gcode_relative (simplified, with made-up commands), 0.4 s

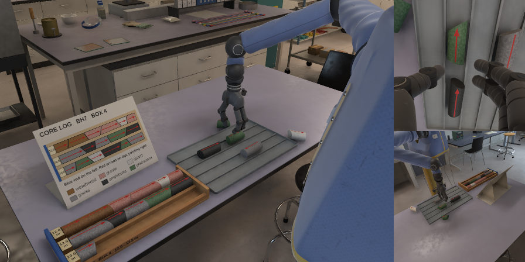R 611 -574 107, 1 1 -100, -94 34 0, 48, tips 0 -36 176, 15 34 178, -15 34 178. Base. Camera 102 650 857, 42 -75 -51, -87 -49 0

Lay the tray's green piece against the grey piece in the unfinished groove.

G91 G1 X-3.6 Y-32.0 Z-21.9 A0.0 B0.0 C0.0 S47.9
